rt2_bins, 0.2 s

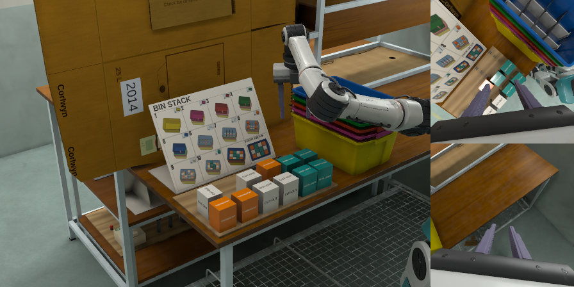R 425 -327 1208, 44 9 -89, -20 -96 -20, 38. L 251 533 1148, 6 -7 -100, -17 -98 6, 69. Base. Camera -1343 894 1869, 89 -6 -45, -8 -100 -2

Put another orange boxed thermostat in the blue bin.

0 128 128 128 128 128 128 180 91 162 121 129 133 157 118 128 128 128
